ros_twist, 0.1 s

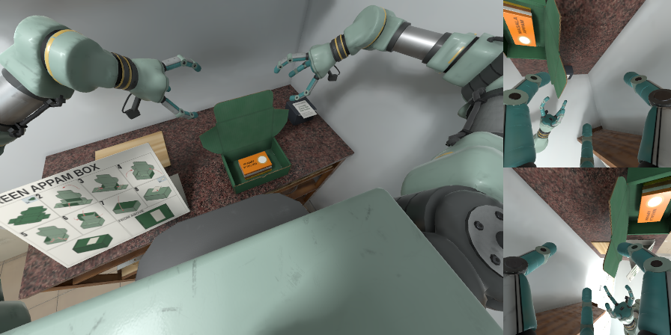R 562 -330 1136, 41 61 -67, -73 66 16, 101, tips 0 -59 147, 51 29 147, -51 29 146. L 547 6 1187, 46 -58 -67, 67 72 -15, 120, tips 0 68 146, 59 -34 147, -59 -34 147. Base. Head -20 59. Camera 90 -25 1480, 48 -17 -86, -34 -94 0

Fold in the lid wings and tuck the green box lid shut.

right_twist: {linear: {x: -0.006, y: 0.031, z: -0.053}, angular: {x: -0.04, y: 0.01, z: 0.00}}
right_gripper: {position: 0.102}
right_thumb: {thumb_x: 0.000, thumb_y: 0.000, thumb_z: 0.000}
right_index: {index_x: 0.000, index_y: 0.000, index_z: 0.000}
right_middle: {middle_x: 0.000, middle_y: 0.000, middle_z: 0.000}
left_twist: {linear: {x: -0.003, y: -0.021, z: -0.116}, angular: {x: 0.01, y: 0.00, z: 0.04}}
left_gripper: {position: 0.110}
left_thumb: {thumb_x: 0.000, thumb_y: -0.030, thumb_z: 0.005}
left_index: {index_x: -0.049, index_y: 0.027, index_z: 0.005}
left_middle: {middle_x: 0.045, middle_y: 0.027, middle_z: 0.005}
cmd_vel: {linear: {x: 0.000, y: 0.000}, angular: {z: 0.00}}
head: {pan: 0.00, tilt: 0.00}
